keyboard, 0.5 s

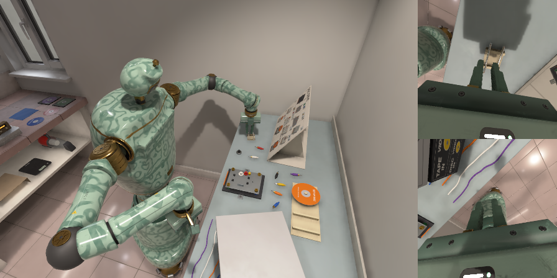R -111 723 398, 0 100 1, -74 0 -67, 18. L 199 806 1051, 0 100 0, 100 0 -10, 17. Base. Camera 857, -3 63 78, 100 5 0

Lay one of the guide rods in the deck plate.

L> f26 s1
